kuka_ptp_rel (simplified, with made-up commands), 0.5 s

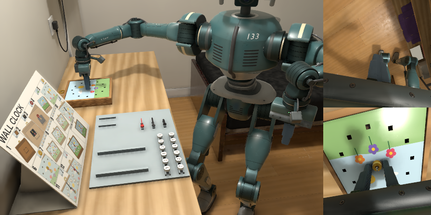R joints 109 105 -109 85 -95 88 -147, 271 -652 54, 1 0 -100, 79 62 1, 27. L joints 96 59 -86 111 97 -97 -132, 421 260 148, -1 0 -100, -8 -100 0, 0. Torso joints 322. Base. Camera 1197 288 690, -74 -43 -52, -48 87 -3

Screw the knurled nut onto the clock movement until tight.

R: PTP_REL {A1 -0.04, A2 0.02, A3 -0.01, A4 0.05, A5 0.00, A6 -0.05, A7 -0.38}
R: GRIP(1.6)
